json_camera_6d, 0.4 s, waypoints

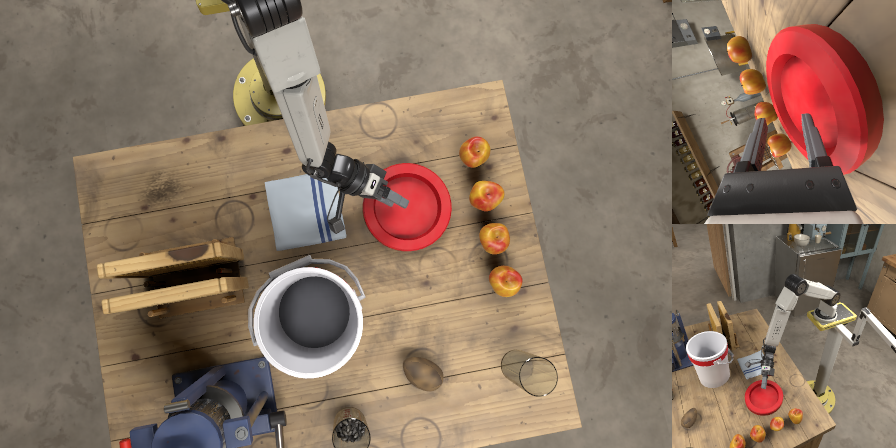R 120 -46 997, 80 39 46, -46 -10 88, 39. Camera 1043, 0 -10 -99
{"arm": {"position": [0.120, -0.046, 0.997], "rotation": [-0.396, 0.913, -0.097, -0.457, -0.104, 0.883], "gripper": 0.039}}

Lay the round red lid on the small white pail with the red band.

{"arm": {"position": [0.102, -0.120, 1.007], "rotation": [-0.142, 0.985, -0.100, -0.419, 0.032, 0.907], "gripper": 0.040}}
